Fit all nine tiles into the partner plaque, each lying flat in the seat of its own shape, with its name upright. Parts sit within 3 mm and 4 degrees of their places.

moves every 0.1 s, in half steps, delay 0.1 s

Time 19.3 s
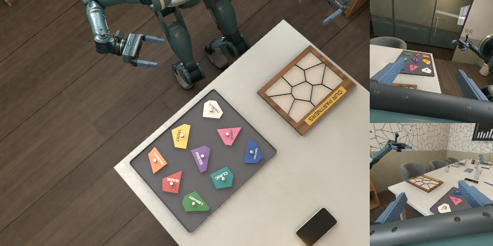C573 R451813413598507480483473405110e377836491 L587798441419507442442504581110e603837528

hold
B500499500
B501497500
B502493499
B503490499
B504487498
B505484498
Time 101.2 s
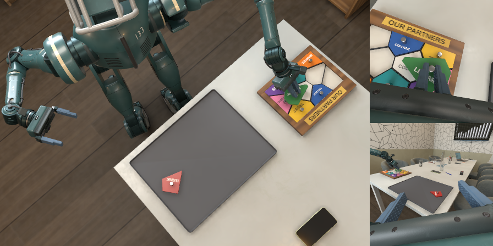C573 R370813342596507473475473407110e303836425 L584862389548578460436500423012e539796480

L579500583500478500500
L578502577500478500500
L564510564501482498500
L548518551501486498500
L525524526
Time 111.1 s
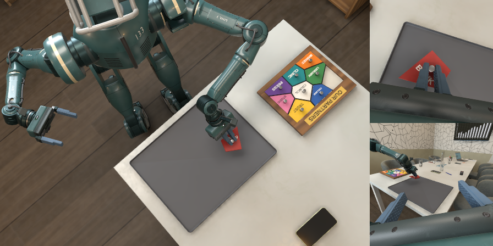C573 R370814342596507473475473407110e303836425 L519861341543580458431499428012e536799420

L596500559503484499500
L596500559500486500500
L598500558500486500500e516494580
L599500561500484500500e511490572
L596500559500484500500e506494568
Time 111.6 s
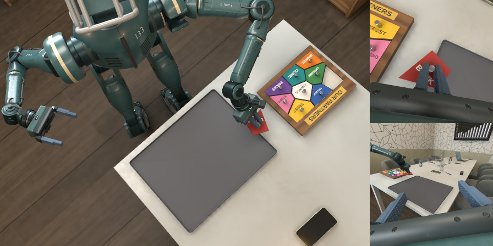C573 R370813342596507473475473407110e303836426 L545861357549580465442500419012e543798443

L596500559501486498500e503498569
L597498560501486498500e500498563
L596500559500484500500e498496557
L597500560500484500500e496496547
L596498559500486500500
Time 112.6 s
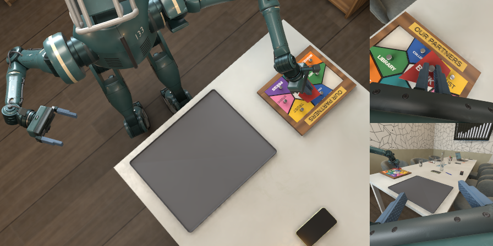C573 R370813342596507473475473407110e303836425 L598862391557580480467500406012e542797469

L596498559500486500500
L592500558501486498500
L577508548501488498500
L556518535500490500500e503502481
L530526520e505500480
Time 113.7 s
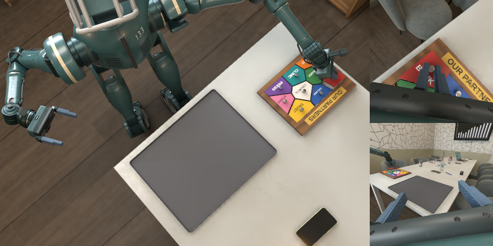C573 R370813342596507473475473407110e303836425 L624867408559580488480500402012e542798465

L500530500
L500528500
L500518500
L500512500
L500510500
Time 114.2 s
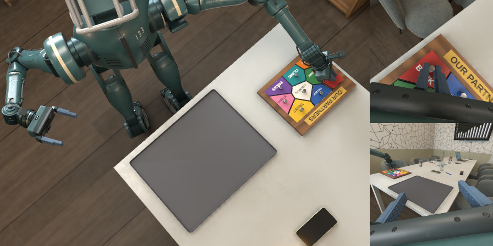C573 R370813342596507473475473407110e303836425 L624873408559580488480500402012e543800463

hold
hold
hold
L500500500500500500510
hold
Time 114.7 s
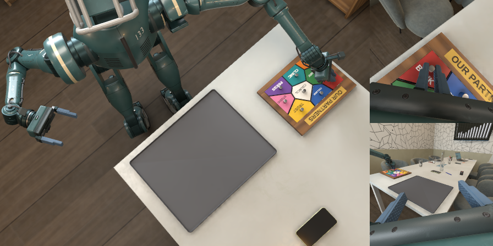C573 R370813342596507473475473407110e303836425 L624874408559580488480500402012e543801463

hold
hold
L498492499500500500527
L496474500
L487456500
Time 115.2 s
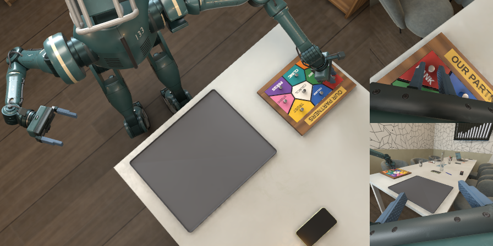C573 R370813342596507473475473407110e303836425 L624874407559580488480500402031e543800463

L474440498
L457434496
L438434498
L425438498500502500500
L417444496
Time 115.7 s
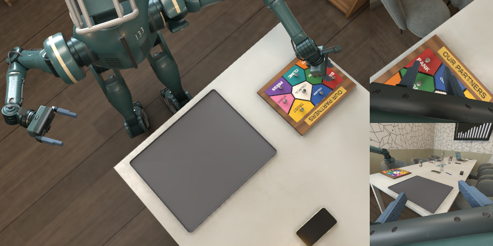C573 R370813342596507473475473407110e303836425 L614858407559580488480500402049e541797474

L409452494
L407458493
L411464495500502500500
L417470496
L428478497
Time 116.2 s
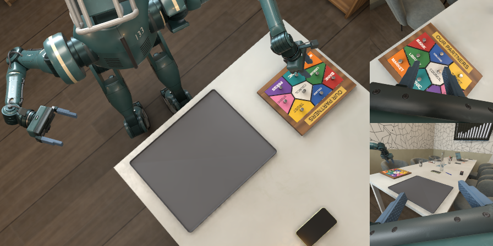C573 R370813342596507473475473407110e303836425 L590844406559579487478500402049e537796485

L444484496
L463492497
L485498499
hold
hold
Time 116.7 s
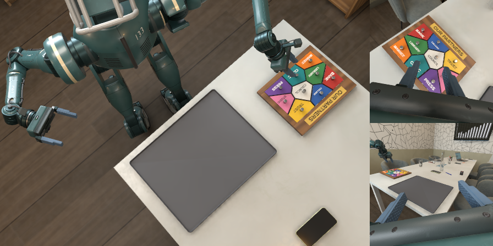C573 R370813342596507473475473407110e303836425 L577840405559579487478500402049e536796487

hold
hold
hold
hold
hold
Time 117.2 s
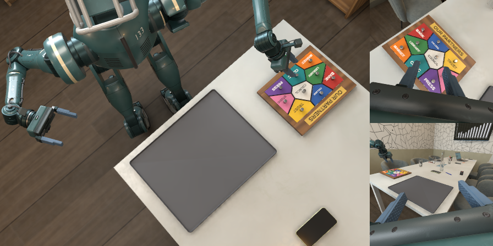C573 R370813342596507473475473407110e303836425 L577840405559580487478500402049e536796487

hold
hold
hold
hold
hold
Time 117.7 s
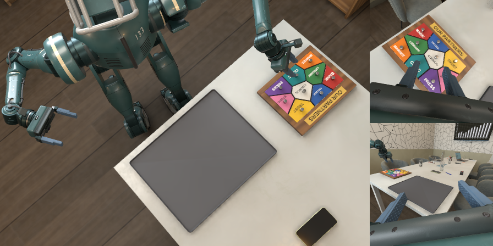C573 R370813342596507473475473407110e303836425 L577840405559580487478500402049e536796487

done
